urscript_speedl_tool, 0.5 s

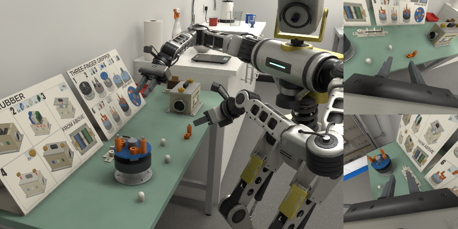R -104 399 1138, -48 57 -67, -81 0 58, 30. L 110 471 1056, -58 57 58, 71 0 71, 44. Base. Camera 603, 0 39 92, 100 -1 0

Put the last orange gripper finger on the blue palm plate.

speedl(in_tool([-0.047, 0.034, -0.074, -0.13, -0.01, 0.09]), a=5) # right
rq_move(185) # right
speedl(in_tool([0.034, 0.115, 0.171, -0.32, -0.01, 0.22]), a=5) # left
rq_move(153) # left
set_base([0.000, 0.000, 0.000])
